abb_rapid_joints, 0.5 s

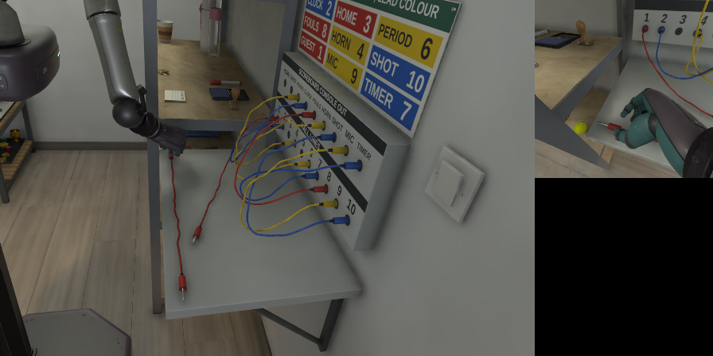R joints -65 90 -25 110 2 -62 85, 398 283 49, -1 57 -82, 100 0 -1, 13, tips 15 27 124, 15 67 126, 7 43 74, -10 40 66, -21 39 59. Torso joints 946. Base. Camera 350 -807 607, 28 81 -51, 96 -25 13
MoveAbsJ [-64.9,90.1,-25.0,109.6,2.5,-61.5,85.2], vmax, fine, tool0;
g_MoveTo 12.5;
Set_thumb [15.0,27.3,124.1];
Set_index [15.3,66.6,125.6];
Set_middle [6.6,43.1,73.6];
Set_ring [-9.7,40.4,66.2];
Set_little [-21.4,39.2,59.4];
Set_torso [946.5];
Set_base [0.0,0.0,0.0];

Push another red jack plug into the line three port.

MoveAbsJ [-65.0,91.5,-24.6,107.6,3.4,-60.9,84.5], vmax, fine, tool0;
Set_thumb [15.3,26.6,124.9];
Set_index [15.3,66.3,125.5];
Set_middle [6.6,43.2,73.5];
Set_ring [-9.8,40.5,65.4];
Set_little [-21.0,39.3,58.8];
Set_base [0.1,0.0,0.0];
